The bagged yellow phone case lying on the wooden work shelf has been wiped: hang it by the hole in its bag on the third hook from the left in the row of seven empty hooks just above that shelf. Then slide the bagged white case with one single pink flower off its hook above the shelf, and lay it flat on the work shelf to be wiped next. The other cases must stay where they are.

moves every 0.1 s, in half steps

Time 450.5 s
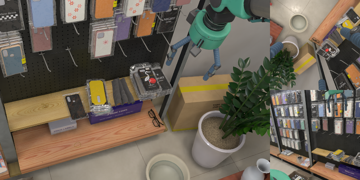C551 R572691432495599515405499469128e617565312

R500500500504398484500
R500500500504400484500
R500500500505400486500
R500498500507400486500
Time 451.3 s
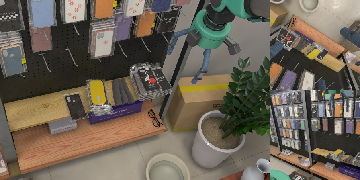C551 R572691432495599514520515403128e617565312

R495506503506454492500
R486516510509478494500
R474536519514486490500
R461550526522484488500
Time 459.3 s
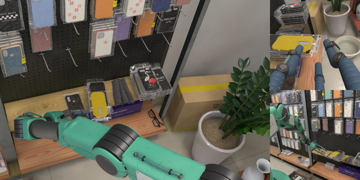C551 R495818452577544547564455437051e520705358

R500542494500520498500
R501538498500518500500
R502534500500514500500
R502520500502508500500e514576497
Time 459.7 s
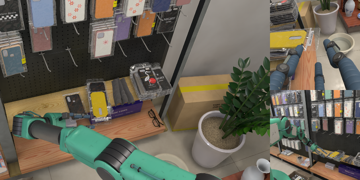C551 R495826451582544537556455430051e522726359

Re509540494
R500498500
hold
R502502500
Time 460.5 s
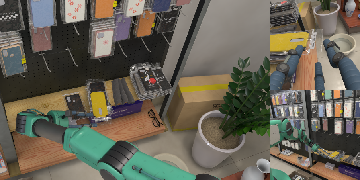C551 R498826456582544537555455430051e525731360

R526502539
R526500539
R524498539500498498500
R524500537
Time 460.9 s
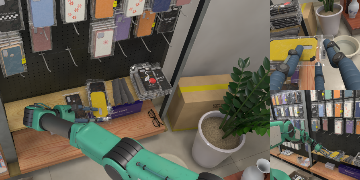C551 R504827464582543537555455430051e528733364

R522498530
R516488521
R505478511
R503476503
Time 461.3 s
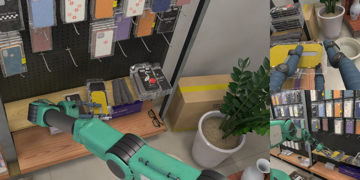C551 R506824468582543537556455430051e530731366

R500472500
R500476500
R500486500
hold
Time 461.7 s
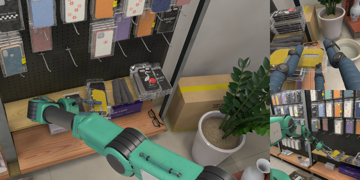C551 R507820468582543537556455430051e529724367

hold
R500500500500500500462
hold
hold
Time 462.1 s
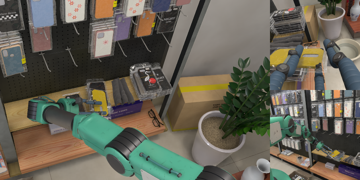C551 R507820468582543537556455430051e529724367

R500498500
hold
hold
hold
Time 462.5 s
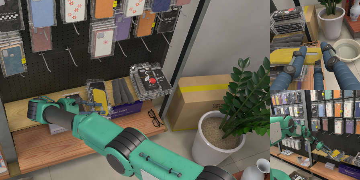C551 R507820468582543537556455430023e529724367

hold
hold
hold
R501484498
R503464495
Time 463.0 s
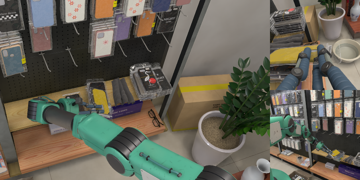C551 R507820468582543538556455430017e529723367

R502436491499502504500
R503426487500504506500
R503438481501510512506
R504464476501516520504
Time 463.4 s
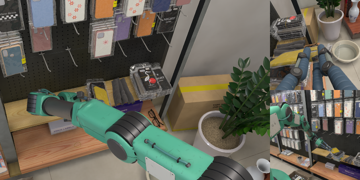C551 R507806465581547536556458429019e528702368

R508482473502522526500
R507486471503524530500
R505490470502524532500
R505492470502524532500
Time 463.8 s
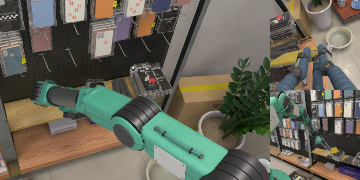C551 R508804459574562526552472419019e531685369

R505490470502524532500
R505490470502524532500
R503488470503526534500
R503490472503524534500
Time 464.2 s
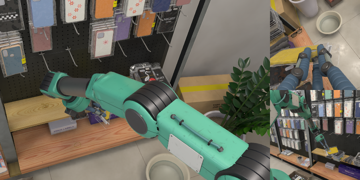C551 R509802453561577516542486410016e537668369

R505490472502524532500
R505490470502524532500
R503490470502524532500
R503488472504524532500
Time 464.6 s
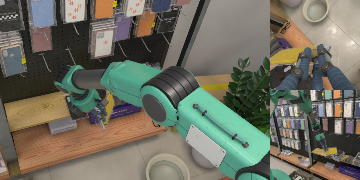C551 R510800446543590510528497404016e545652368

R502488475502524532500
R502490475500524533500
R501490479498524532500
R499490482498522532500
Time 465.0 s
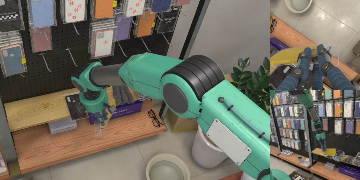C551 R510798441523597506511503401016e555640366

R497490486496522532500
R497490486494524533500
R494492491492524533500
R494492493492522533500
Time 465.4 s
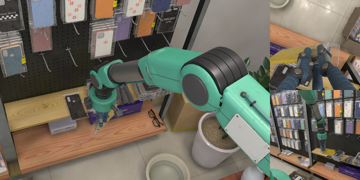C551 R509796438500600501493501400016e564632366

R490492501489520532500
R490492502487520532500
R487494507486520533500
R488492509484520533500
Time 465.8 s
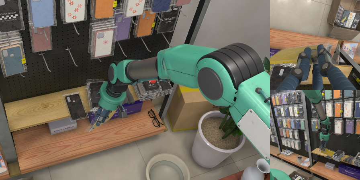C551 R507795439477597495478490403016e572631368

R485494512483518531500
R484492517481516532500
R482494519481516532500
R481494521479516532500
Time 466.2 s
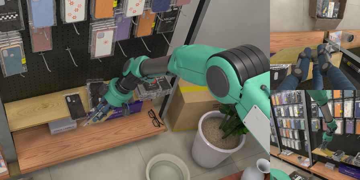C551 R504794442455588487470472409016e579636373

R481494521479516532500
R481492523479514532500
R481494523479514532500
R479494524479516532500
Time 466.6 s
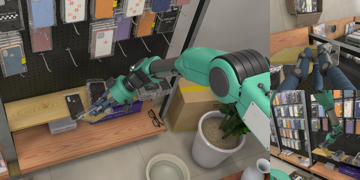C551 R500792447435574482469452418016e584645380

R481494521479516532500
R483492523480516534500
R484492525480516534500
R481492523479516532500
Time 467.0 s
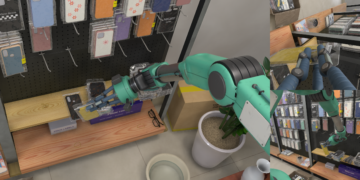C551 R496791452418554481473434430016e588656386

R481492523479516532500
R483492523479516532500
R484492525479516532500
R484492525479516532500
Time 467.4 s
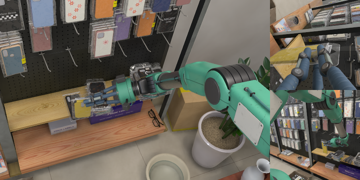C551 R492789457407532484482419444016e589668390

R484492525479516532500e499562521
R483494523479516532500e495560522
R484494525479516532500
R486492524479516532500
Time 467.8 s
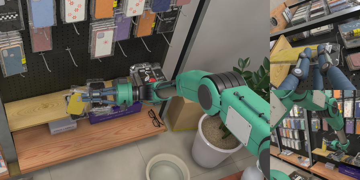C551 R489788463401509492495409458016e589681394

R486490524479516532500
R487494522481516530500
R489496515486512524500
R492496510492508517500
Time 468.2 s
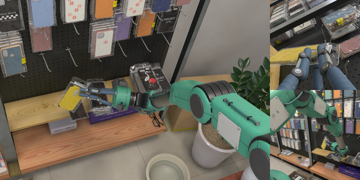C551 R487786468401488503511405470016e586692395

R495498503496504507500
R498498500
hold
hold
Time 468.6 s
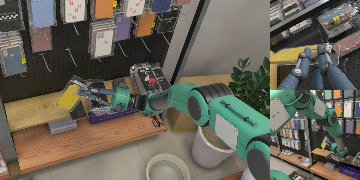C551 R486786468401485505513405472016e586694394

R494488510
R489474521501502496500
R484460535502504493500
R484454541502504491500
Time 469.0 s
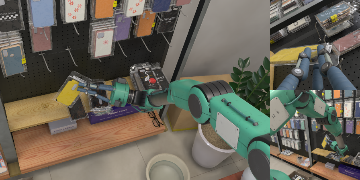C551 R484781472401487506511405471016e585690395

R485466537500502494500
R486482528501502496500
R489498523
R491502521
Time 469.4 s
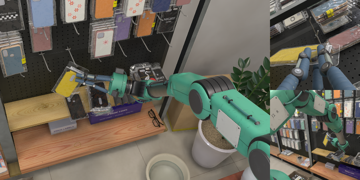C551 R481777479401491507507405470016e585687396

R492510518
R492512517
R490508519
R490510519
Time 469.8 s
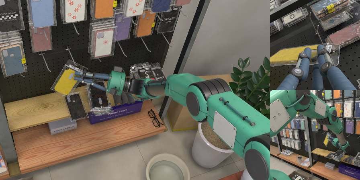C551 R480779483401491507507405470016e584692397

R491510521
R489510523502502500500
R490508527510502499500
R488506528518500499500
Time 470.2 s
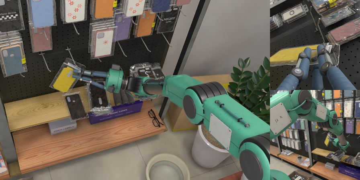C551 R477781488401491507507406467016e583698398

R492504525518500499500
R495502520515502500500
R499500511
R499500502502500500500
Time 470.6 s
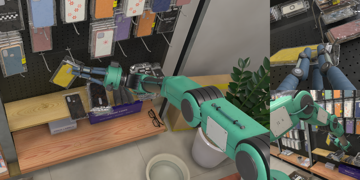C551 R476782492401490506506410458016e583703399

hold
R500498500
hold
hold
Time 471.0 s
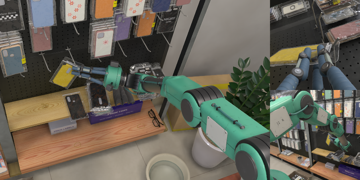C551 R476782492401491506506410458016e583703399

hold
R500498500500500500514
hold
hold
R500500500
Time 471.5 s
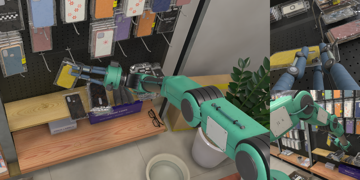C551 R476782492401491506506410458030e583703399

hold
hold
R506500499
R520500499
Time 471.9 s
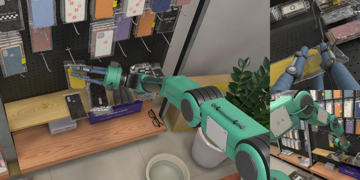C551 R476782492401491506506410458030e583703399

R539502498
R559502497
R572504492500500500516
R578502480503498497500
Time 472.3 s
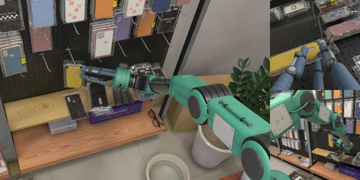C551 R488782491401491506506410458030e590700400

R578500464505494497500
R579486461505492495500
R581474469505492495500
R585450487507492494500
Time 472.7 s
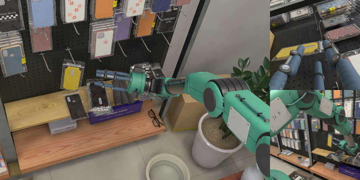C551 R504780484400494503504411454046e599689400

R590438504507492494500
R588426515507490494500
R582432521505492495500
R566436533503494495500
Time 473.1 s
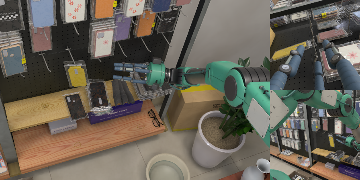C551 R521768485400498499503413451046e610675400

R543444541503494497500
R511460553
R489474554
R482484550
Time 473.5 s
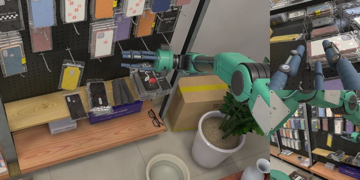C551 R527758496400500495503414450046e613675403

R487488536
R492494518
hold
hold
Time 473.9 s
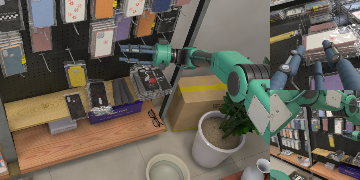C551 R525756501400500495503414450046e612678405

hold
hold
hold
hold
